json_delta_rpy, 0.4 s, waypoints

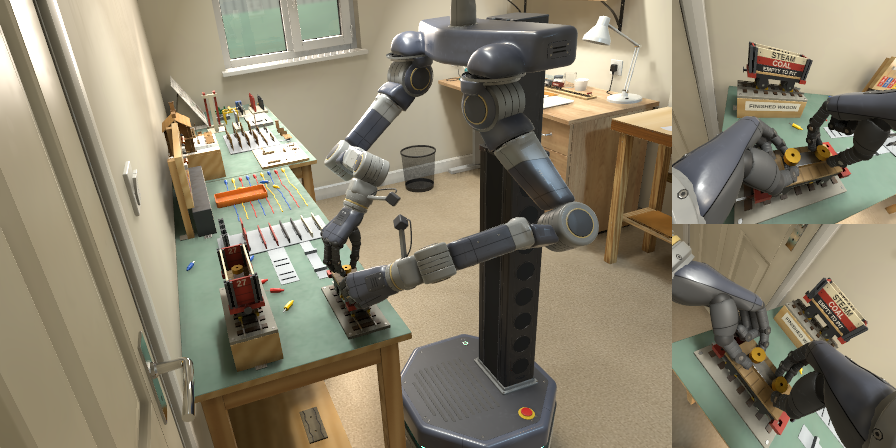R 426 149 97, 1 0 -100, 94 35 0, 20, tips 16 28 124, 24 64 126, 6 62 125, -10 43 55, -22 42 51. L 428 216 81, 2 -78 -63, -100 -1 -2, 9, tips 20 -28 124, 18 -62 124, 6 -43 72, -10 -41 64, -22 -39 58. Base. Camera 692 1175 719, -22 -87 -43, -95 29 -11

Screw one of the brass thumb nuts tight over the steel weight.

{"right": {"position": {"x": -0.2, "y": -1.0, "z": -0.5}, "rotation": {"roll": 0.4, "pitch": 0.4, "yaw": 43.9}, "grip": 0.33, "thumb": {"thumb_x": -1.0, "thumb_y": -4.0, "thumb_z": 0.0}, "index": {"index_x": 0.0, "index_y": 6.7, "index_z": 0.0}, "middle": {"middle_x": 0.0, "middle_y": 8.7, "middle_z": 0.0}, "ring": {"ring_x": 0.0, "ring_y": -2.0, "ring_z": 6.0}, "little": {"little_x": 0.0, "little_y": -2.0, "little_z": 5.0}}, "left": {"position": {"x": -1.5, "y": -0.7, "z": -13.2}, "rotation": {"roll": 1.1, "pitch": 1.1, "yaw": -0.2}, "grip": 0.14, "thumb": {"thumb_x": -5.0, "thumb_y": 2.3, "thumb_z": 0.5}, "index": {"index_x": -2.7, "index_y": -5.2, "index_z": 1.6}, "middle": {"middle_x": 0.0, "middle_y": 0.0, "middle_z": 0.1}, "ring": {"ring_x": -0.1, "ring_y": 0.0, "ring_z": 0.0}, "little": {"little_x": 0.3, "little_y": 0.0, "little_z": 0.1}}, "base": {"forward": -0.1, "left": -0.2, "turn_left": 0.0}}
